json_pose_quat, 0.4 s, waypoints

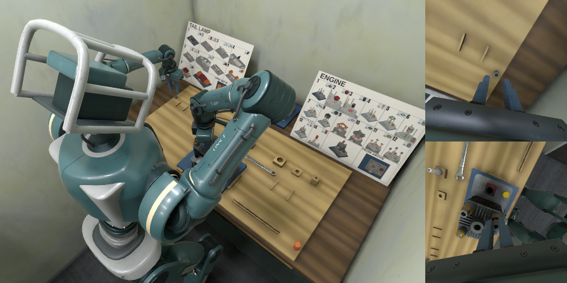R 314 -52 205, 0 1 -100, -82 -57 -1, 12. L 557 411 72, 0 0 -100, -26 97 0, 28. Base. Camera -92 -494 947, 45 46 -77, 66 -75 -7
{"right": {"position": [0.314, -0.052, 0.205], "rotation": [0.004, -0.886, 0.464, 0.000], "gripper": 0.012}, "left": {"position": [0.557, 0.411, 0.072], "rotation": [0.001, 0.130, -0.992, 0.000], "gripper": 0.028}, "base": [0.000, 0.000, 0.000]}

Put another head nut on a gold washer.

{"right": {"position": [0.315, -0.052, 0.204], "rotation": [0.008, -0.795, 0.607, 0.002], "gripper": 0.000}}
